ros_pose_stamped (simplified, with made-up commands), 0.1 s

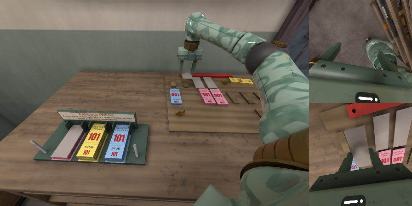R 561 -535 94, 0 -1 -100, -62 -78 1, 49. L 320 403 58, 0 0 -100, 0 -100 0, 110. Base. Head -37 41. Camera 199 -51 386, 60 -45 -66, -60 -80 0
right_pose: {position: {x: 0.5612, y: -0.5351, z: 0.0944}, orientation: {x: 0.945, y: -0.328, z: 0.001, w: 0.005}}
right_gripper: {position: 0.0491}
left_pose: {position: {x: 0.3200, y: 0.4033, z: 0.0583}, orientation: {x: 1.000, y: 0.000, z: -0.002, w: 0.001}}
left_gripper: {position: 0.1100}
base: {forward: 0.0000, left: 0.0000, turn_left: 0.000}
head: {pan: -0.643, tilt: 0.724}

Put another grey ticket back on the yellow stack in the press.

right_pose: {position: {x: 0.5548, y: -0.4961, z: 0.1268}, orientation: {x: 0.943, y: -0.332, z: 0.001, w: 0.005}}
right_gripper: {position: 0.0442}
left_pose: {position: {x: 0.3199, y: 0.4035, z: 0.0582}, orientation: {x: 1.000, y: 0.000, z: -0.002, w: 0.001}}
base: {forward: -0.0001, left: -0.0001, turn_left: 0.000}
